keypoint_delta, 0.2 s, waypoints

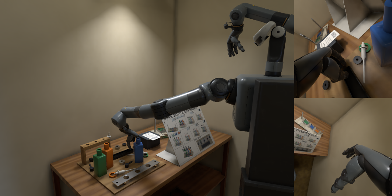R 539 12 1251, 36 92 -18, -11 23 97, 96, tips 17 -13 122, 29 106 123, 6 107 125, -18 107 121. L -100 615 1230, -8 99 -7, -81 -10 -57, 20, tips 17 -29 124, 25 -65 125, 6 -65 124, -13 -40 67. Base. Camera 653, 0 23 97, 100 1 0

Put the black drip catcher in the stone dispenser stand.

R500500499498501500500499501t500500500i500500500m500500500r500500500 L501511500496500497503501502t500501500i500499500m500501500r500501500 B500500501
